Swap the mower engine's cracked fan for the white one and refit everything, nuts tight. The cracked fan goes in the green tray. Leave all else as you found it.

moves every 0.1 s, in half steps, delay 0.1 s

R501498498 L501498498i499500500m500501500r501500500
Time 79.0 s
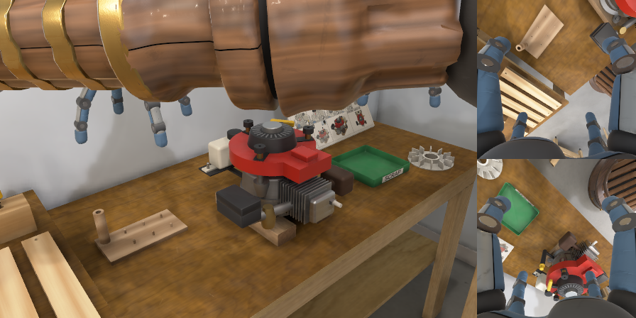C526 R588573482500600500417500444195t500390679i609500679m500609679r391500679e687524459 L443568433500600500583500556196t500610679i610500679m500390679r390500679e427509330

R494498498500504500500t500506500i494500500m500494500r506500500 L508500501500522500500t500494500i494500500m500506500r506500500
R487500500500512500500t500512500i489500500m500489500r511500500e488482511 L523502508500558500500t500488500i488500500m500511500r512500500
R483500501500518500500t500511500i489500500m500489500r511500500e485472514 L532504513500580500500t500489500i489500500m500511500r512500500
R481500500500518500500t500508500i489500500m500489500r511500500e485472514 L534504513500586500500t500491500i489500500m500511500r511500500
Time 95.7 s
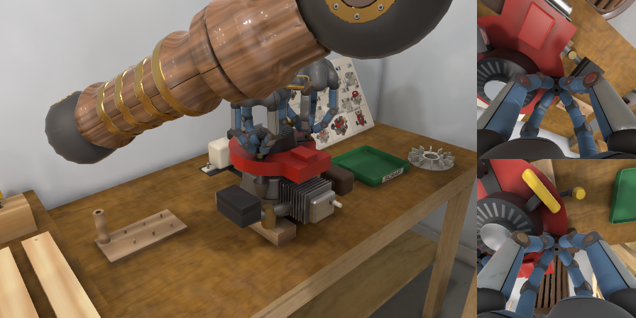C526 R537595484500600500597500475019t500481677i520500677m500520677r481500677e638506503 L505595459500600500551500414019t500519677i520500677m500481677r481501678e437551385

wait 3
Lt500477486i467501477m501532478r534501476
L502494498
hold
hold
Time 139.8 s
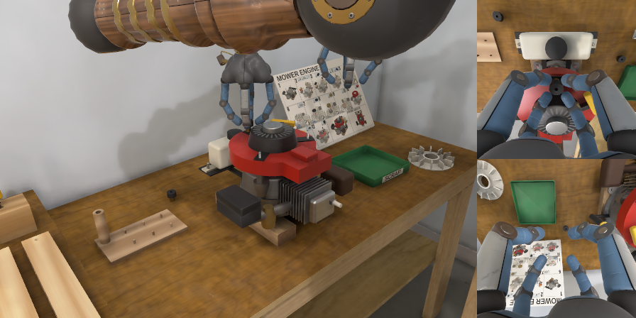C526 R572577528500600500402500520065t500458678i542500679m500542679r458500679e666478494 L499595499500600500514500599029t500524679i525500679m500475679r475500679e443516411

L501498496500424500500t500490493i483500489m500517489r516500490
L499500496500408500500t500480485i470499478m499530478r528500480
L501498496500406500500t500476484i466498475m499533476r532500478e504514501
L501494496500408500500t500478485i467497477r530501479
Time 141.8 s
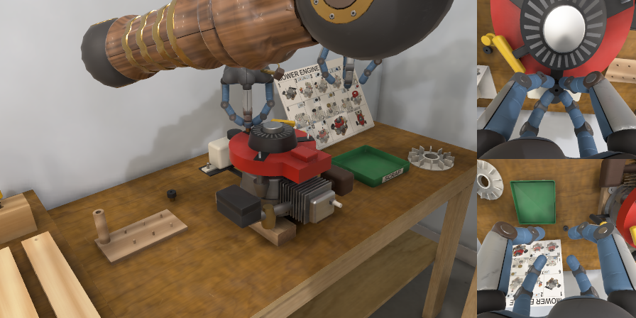C526 R572578529500600500402500520065t500458678i542500679m500542679r458500679e667478494 L499595499499600499506500400020t500520677i520501677m500481677r481500676e446530410

L501494496502408500500e510520502
L501494496502408500500
L501494496500408500500e510518502
L501494496500408498500r530504480
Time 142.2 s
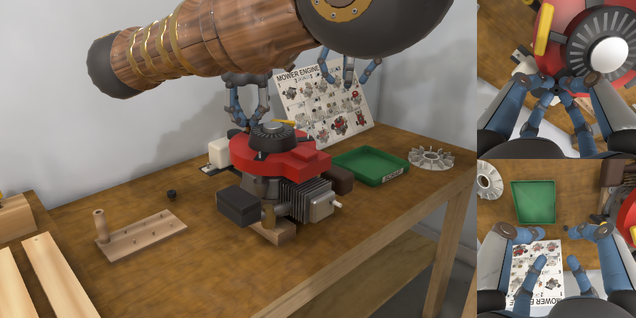C526 R572578529500600500402500520065t500458678i542500679m500542679r458500679e667478494 L499595499499600500571500429020t500520677i520501677m500481677r481500676e447535409

L501494496500408500500e512520503
L501494496500406500500
L501494496500406500500e516522503
L501494496500408500500
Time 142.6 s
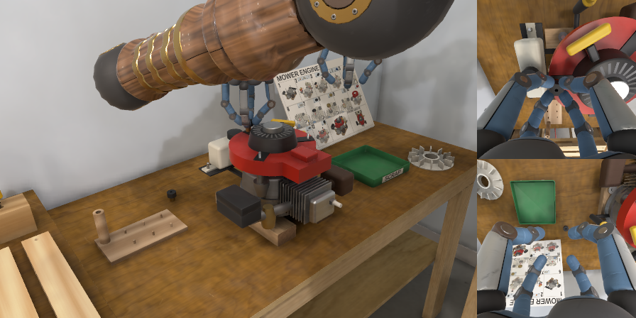C526 R572577529500600500402500520065t500458678i542500679m500542679r458500679e667478494 L499595499500600499600500493020t500520677i520501677m500481677r481500676e449540409

L501494496500414500500e514520503
L501494496502448500500
L501494496502484500500
L501494496500498500500
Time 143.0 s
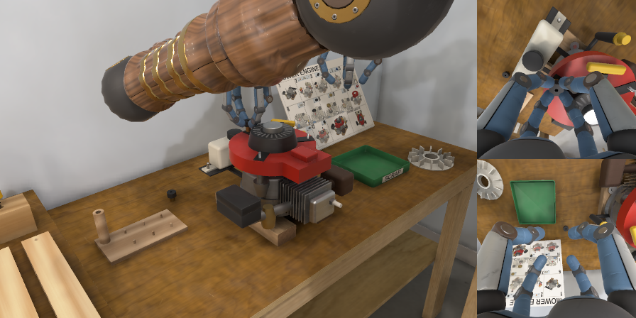C526 R572578529500600500402500520065t500458678i542500679m500542679r458500679e666478494 L499595499500600500587500549020t500520677i520501677m500481677r481500676e451544408

hold
Lt500483490i475497484m498524484r523503486
Lt500494497i491499496m499509496r508501496
L501492496500510500500t500501500i501500500m500499500r499500500
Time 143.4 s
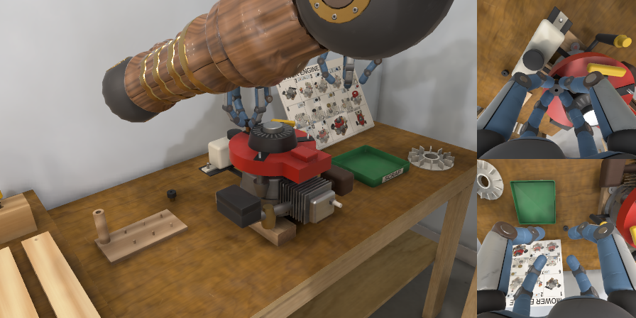C526 R572577529500600500402500520065t500458678i542500679m500542679r458500679e667478494 L499595499500600499586500551020t500520677i520501677m501480677r481500676e451544409

L500484498500544500500t500501500
L500480498500578498500t500501499i501500499m500499499r499500499e490468506
L499484496500590498500t500501499m500500499r499500499e489466506
L499494496500592500500e491472504
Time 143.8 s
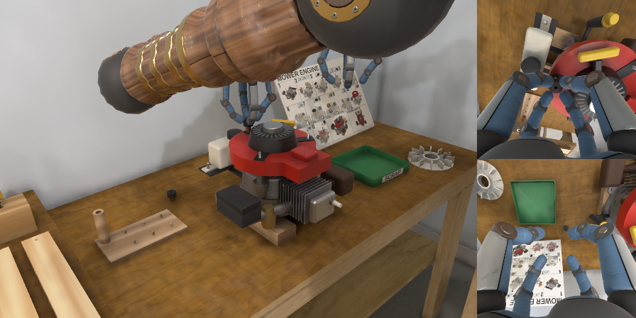C526 R572577528500600500402500520065t500458678i542500679m500542679r458500679e666478494 L499592499500600499599500512024t500522677i522501677m500478677r479500676e450541409

L498500498500592500500t500503501i503500501m500497501r497500501
L498500500500592500500t500503502i504499501m500496501r496500502e495476505
L500498498500592498500t500503502i504499501m500496501r496500502
L499496496500592500500t500502501i503499501m500497501
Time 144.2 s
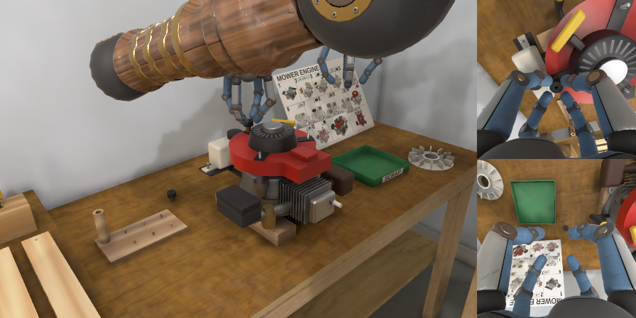C526 R572578529500600500402500520065t500458678i542500679m500542679r458500679e666478494 L499592499500600499583500444030t500525678i525500678m500475678r476500677e448535410

L499498496500592500500t500502501r498500501e495476505
L500498498500592500500
L498498498500592500500t500501500
L499498496500594500500e497482503
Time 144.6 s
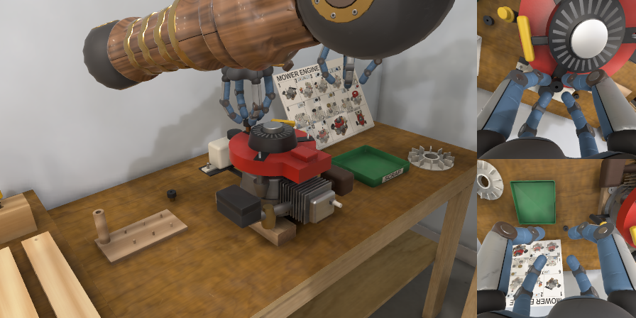C526 R572577528500600500402500520065t500458678i542500679m500542679r458500679e666478494 L499592499499600500526500403034t500527679i527500678m500473678r473500678e446530410

L499498496500594500500
L498498498500592500500e499484504
L500498498500592500500
L498496498500592500500e499482504
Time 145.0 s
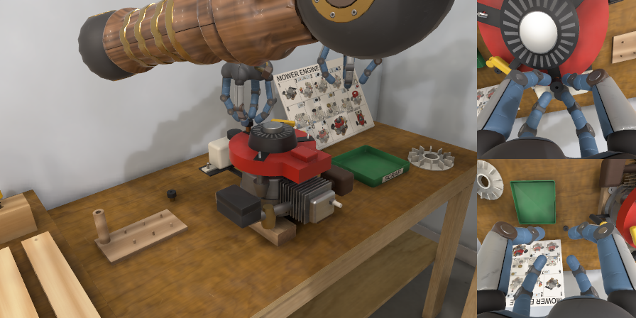C526 R572577528500600500402500520065t500458678i542500679m500542679r458500679e666478494 L499592499499600500456500410034t500527679i527500678m500473678r473500679e445526410

L499498496500592500500
L499498496500592500500e499484504
L500498498500592500500
L498498498500592500500e501488504
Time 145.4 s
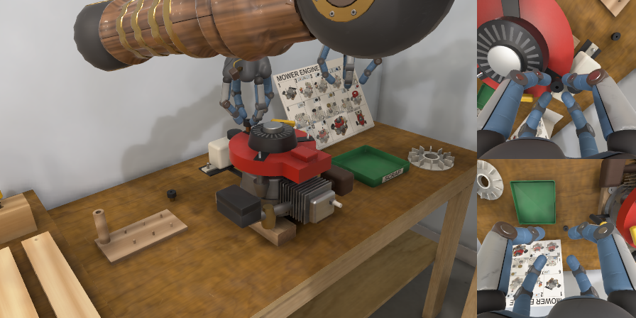C526 R572578528500600500402500520065t500458678i542500679m500542679r458500679e666478494 L499592499499600500408500461034t500527679i527500678m500473678r473500679e444523410

L499500496500592500500
L499498496500592500500e501488504
L500496498500592500500
L500498498500592500500e503490505
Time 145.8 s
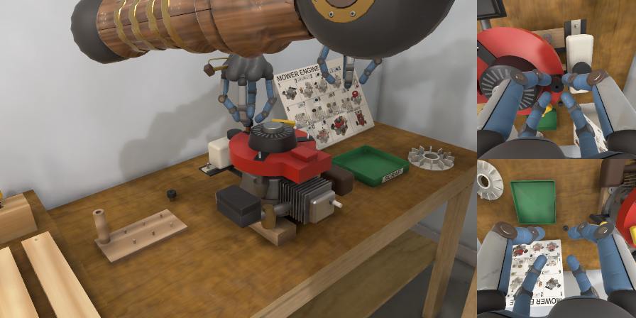C526 R572577528500600500402500520065t500458678i542500679m500542679r458500679e666478494 L499592499500600500405500531034t500527679i527500678m500473678r473500679e443520410

L499500496500592500500
L499498496500592500500e503492505
L498498498500592498500
L498498498500592498500e503492505
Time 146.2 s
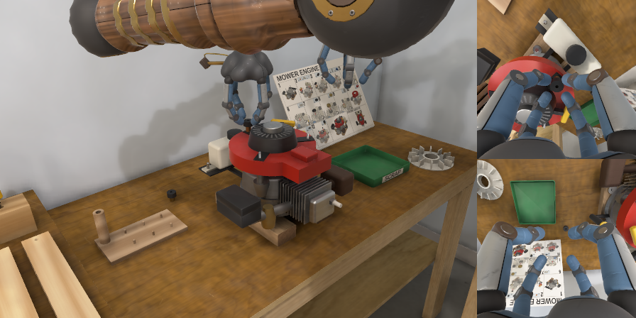C526 R572577528500600500402500520065t500458678i542500679m500542679r458500679e666478494 L499592499500600500449500586034t500527679i527500678m500473678r473500679e443517411

L498506498500592500500
L500514498502586500500t500498500i498500500m500502500r502500500e505500505
L501512496502552500500t500492500i493500500m500508500r508500500
L499502496500508500500t500493500i494500500m500506500r506500500
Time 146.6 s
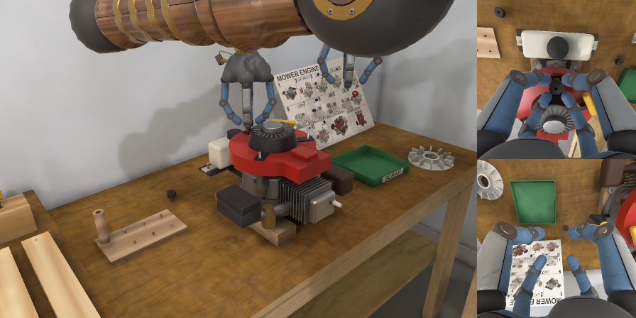C526 R572577529500600500402500520065t500458678i542500679m500542679r458500679e666478494 L499595499500600500511500599032t500526679i526500679m500474679r474500679e443516411

L499498496500460500500t500493497i490500495m500510495r510500495
L498498498500424500500t500486491i478500487m500521487r521500487e503508503
L498498498500408500500t500478486i468500479m499531479r530500480
L498496498500406500500t500476485i466499476m500533477r533500477
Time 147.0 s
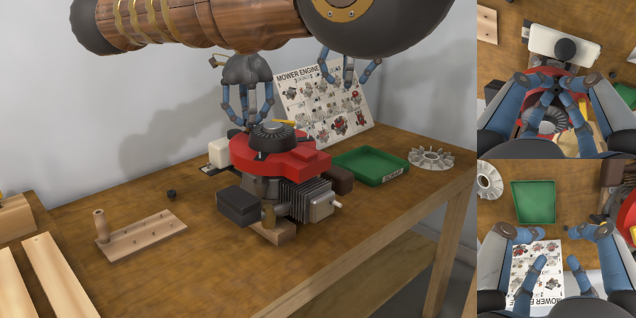C526 R572578528500600500402500520065t500458678i542500679m500542679r458500679e666478494 L499595499500600500475500597020t500520677i521500677m500480677r481500677e443517411

L499494496502408500500i466500477e504512501
L501494496502408500500
L501494496500406500500e505510503
L501494496500406500500i467500477
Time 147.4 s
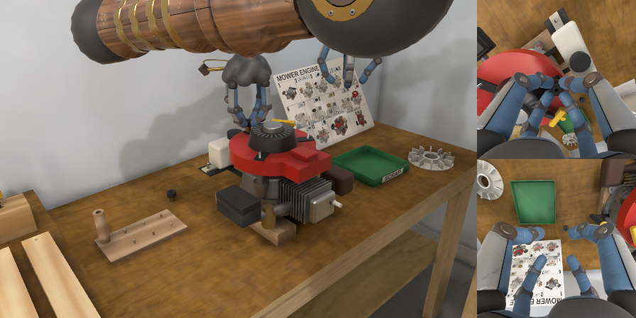C526 R572577529500600500402500520065t500458678i542500679m500542679r458500679e666478494 L499595499500600500417500556019t500520677i520500677m500481677r481501677e443520410

L501494496500408500500e505510503
L501494496500408500500
L501494496500408500500
L501494496500408498500e507514504
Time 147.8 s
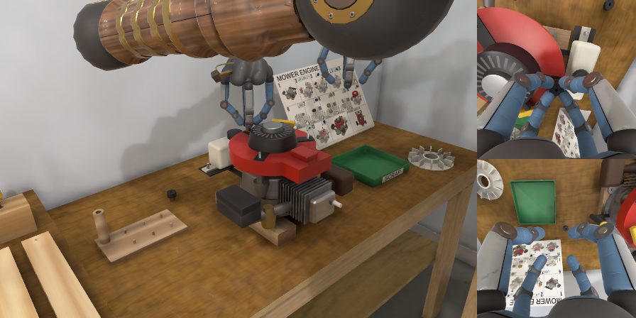C526 R572577529500600500402500520065t500458678i542500679m500542679r458500679e667478494 L499595499499600500401499488019t500520677i520500677m500481677r481501677e444522410

L501494496500408498500
L501494496500408500500e507514504
L501494496500406500500
L501494496500406500500e509516504
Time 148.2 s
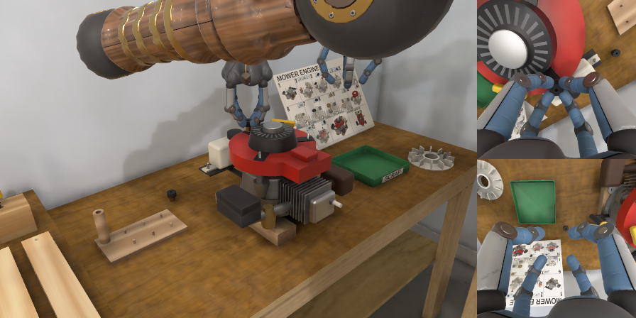C526 R572578529500600500402500520065t500458678i542500679m500542679r458500679e666478494 L499595499500600500433500426019t500520677i520500677m500481677r481501677e444526410

L501494496500408500500
L501494496500408500500e509516504
L501494496500408500500
L501494496500408500500e510518502
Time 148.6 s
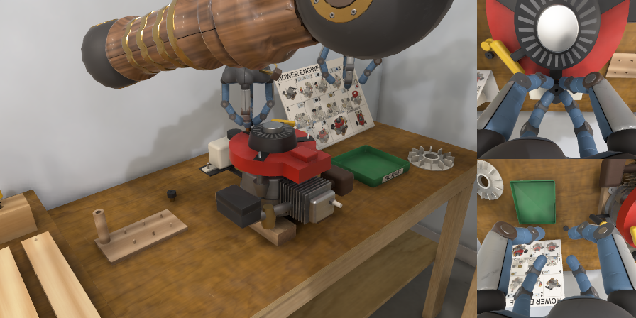C526 R572578529500600500402500520065t500458678i542500679m500542679r458500679e666478494 L499595499499600500499500400019t500519677i520500677m500481677r481500677e446530410

L501494496500408500500
L501494496500406500500e510520502
L501494496502406500500
L501494496502408500500i467501477m502533477e512520503
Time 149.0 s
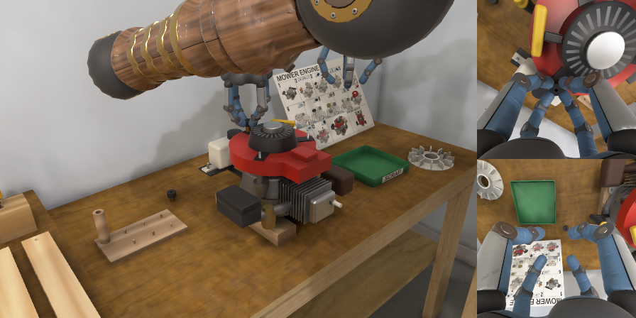C526 R572578529500600500402500520065t500458678i542500679m500542679r458500679e667478494 L499595499500600499565500424019t500519677i520500677m500481677r481500677e447534409

L501494496500408500500
L500494498500408500500e514520503
L500494498500408500500
L500494498502408500500e514522503
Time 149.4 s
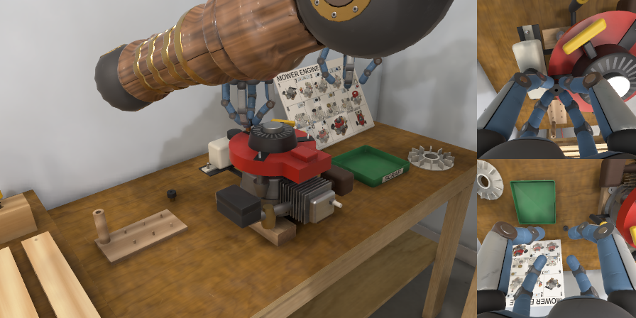C526 R572578528500600500402500520065t500458678i542500679m500542679r458500679e666478494 L499595499500600499599500485019t500519677i520500677m500481677r481500677e449539409

L500494498502406500500
L500494498500414500500e514518503
L500494498500448500500
L500494498502482500500
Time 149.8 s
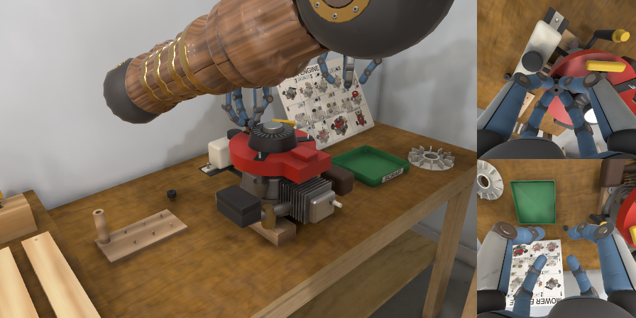C526 R572577528500600500402500520065t500458678i542500679m500542679r458500679e666478494 L499595499500600499588500548019t500519677i520500677m500481677r481500677e452545409

hold
hold
L500494498500502500500t500482489i474501484m501526484r525500485
L500492498500510500500t500494497i491500496m500509496r509500496
L500486498500544500500t500501500i501500500m500499500r499500500
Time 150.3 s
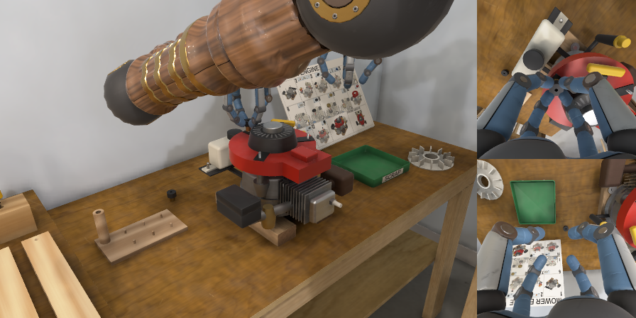C526 R572577528500600500402500520065t500458678i542500679m500542679r458500679e666478494 L499595499500600500586500551020t500519677i520500677m500481677r481500677e452546408

L500480498500578500500t500501500e490468508
L501482496500590500500t500502499i501501499m501499499r499500499e488464508
L499492496500592500500t500503500i502501500m501499499r499500499e489470504
L497500497500592500500t500503500i503500500m500497500r497500500e493476505
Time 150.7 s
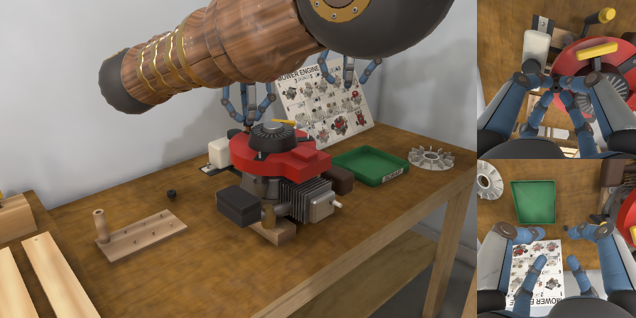C526 R572577528500600500402500520065t500458678i542500679m500542679r458500679e666478494 L500592499500600500600500504023t500521677i521500677m500479677r480500677e450540409

L498500498500592498500t500503501i504500501m500496501r496500501
L499500496500592498500t500503501m500496501r496500501e495478505
L498498498500592500500i503500501m500497501r496500501
L498496498500594500500t500502501r497500501
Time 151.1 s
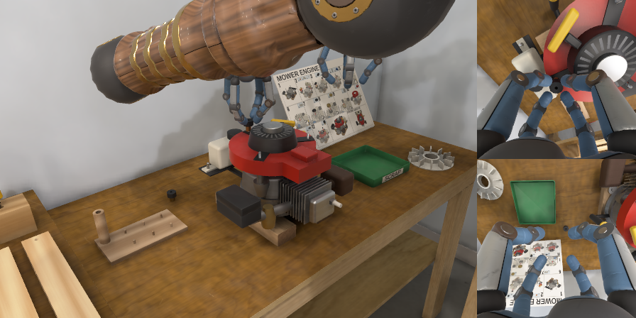C526 R572578529500600500402500520065t500458678i542500679m500542679r458500679e666478494 L499592499500600500578500438031t500525678i525500678m500475678r476500677e447535409

L501498496500594500500e496476507
L499498496500592500500
L498498498500592500500
L500498498500592500500e501484506
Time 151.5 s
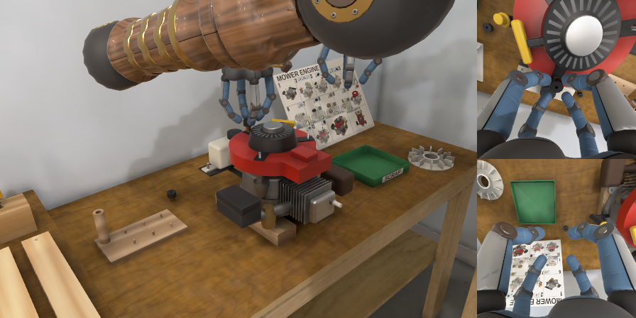C526 R572578528500600500402500520065t500458678i542500679m500542679r458500679e666478494 L499592499499600500518500402034t500527679i527500678m500473678r473500678e446530410

L498498498500592500500
L499498496500592500500e497480503
L499498496500592500500
L498496498500592500500
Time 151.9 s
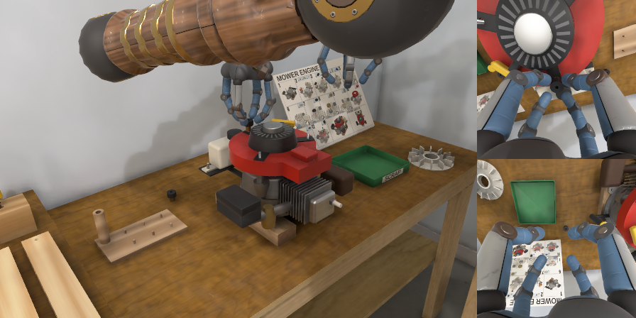C526 R572577528500600500402500520065t500458678i542500679m500542679r458500679e666478494 L499592499500600500449500414034t500527679i527500678m500473678r473500678e445526410

L501498496500592500500e501482506
L501500496500592500500
L498498498500592500500
L498498498500592500500e501488504
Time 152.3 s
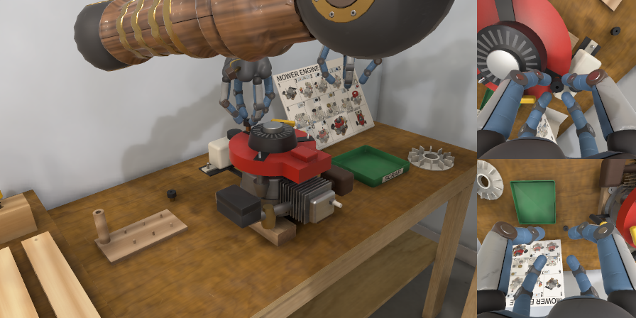C526 R572577528500600500402500520065t500458678i542500679m500542679r458500679e666478494 L499592499500600500405500469034t500527679i527500678m500473678r473500678e444522410

L498498498500592500500
L499498496500592500500e501486504
L501498496500592500500
L498498498500592500500
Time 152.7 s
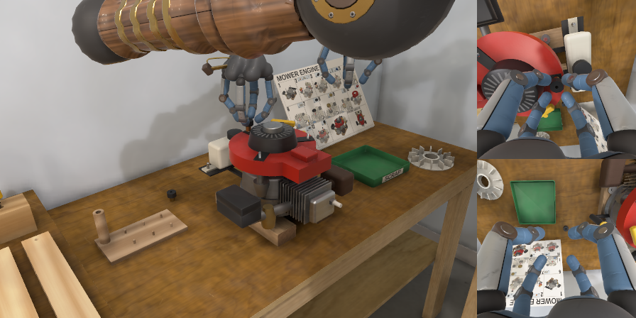C526 R572577528500600500402500520065t500458678i542500679m500542679r458500679e666478494 L499592499500600500408500539034t500527679i527500678m500473678r473500678e444519411

L498498498500592498500e502494502
L499498496500592498500
L499498496502592500500e501488504
L500506498502592500500
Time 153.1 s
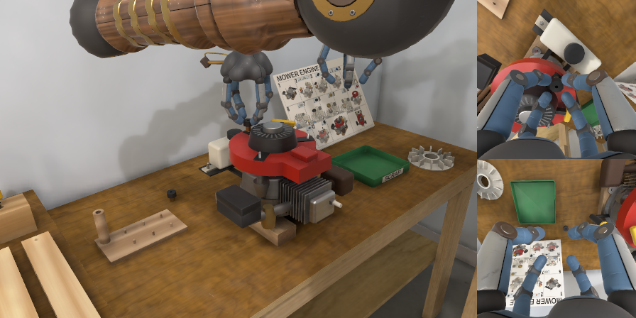C526 R572577529500600500402500520065t500458678i542500679m500542679r458500679e666478494 L499592499500600500456501590034t500527679i527500678m500473678r473500678e443517411

L498512498500586500500t500497500i498500500m500502500r502500500
L499510496500552500500t500492500i493500500m500507500r507500500
L498502498500508500500t500494500i494500500m500506500r506500500e503498503
L498498498500460500500t500493497i490500496m500510496r510500496e503500503
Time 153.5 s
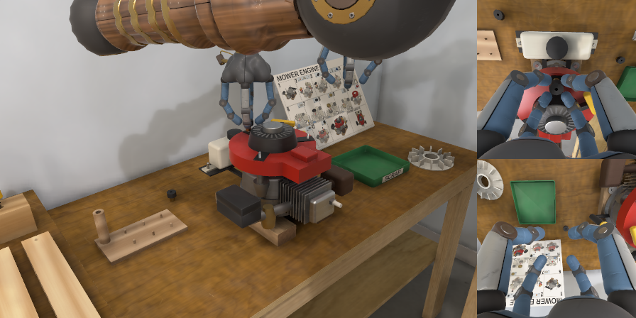C526 R572577529500600500402500520065t500458678i542500679m500542679r458500679e666478494 L499594499500600500512500599029t500524679i525500679m500475679r475500679e443517411

L501498496500424500500t500485491i478500487m500522487r521500487
L501498496500410500500t500477484i467500476m500534476r533500477e504514501
L501496496502406500500t500476484i466500476m500533476r532499477
L501494496502406500500t500477485i468501477m501532477r531499478e504512501
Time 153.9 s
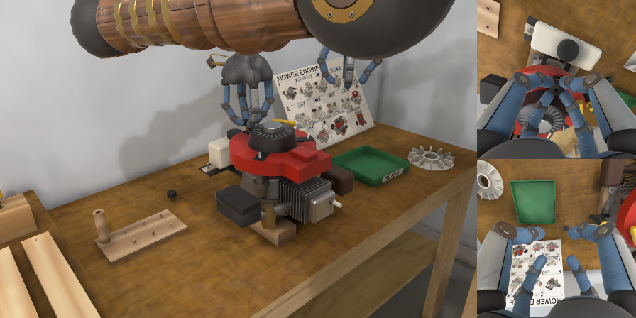C526 R572578529500600500402500520065t500458678i542500679m500542679r458500679e666478494 L499595499500600500466500594021t500520678i521499677m499480677r480501677e443518411

L501494496500408498500
L501494496500408500500t500478485i469502478e505510503
L501494496500406500500r531498478
L501494496500408500500
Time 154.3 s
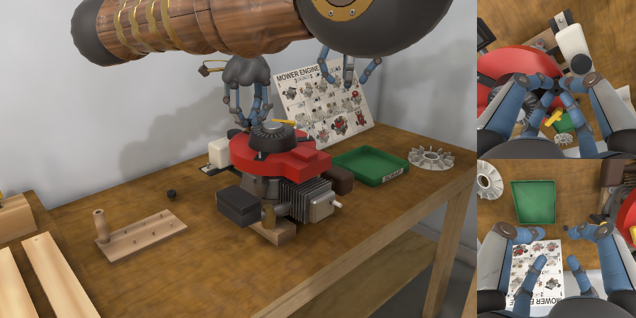C526 R572578528500600500402500520065t500458678i542500679m500542679r458500679e667478494 L499595499500600500412500548020t500520677i520499677m498480677r480501677e443521410

L501494496500408500500e505508503
L501494496500408500500m503531478r531497478
L501494496500408500500
L501494496500406498500e507514504
